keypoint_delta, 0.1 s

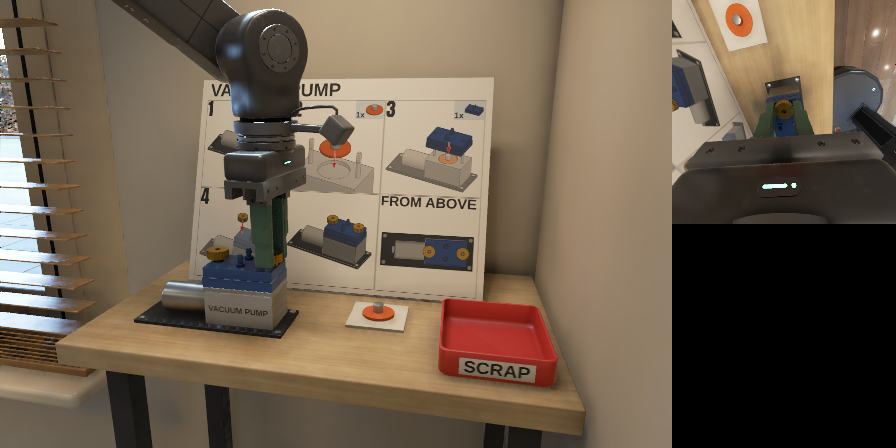R -76 182 555, 0 100 0, -34 0 -94, 24. Camera 273, 0 26 97, 100 0 0

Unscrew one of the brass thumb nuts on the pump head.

R500500500482500478518500523
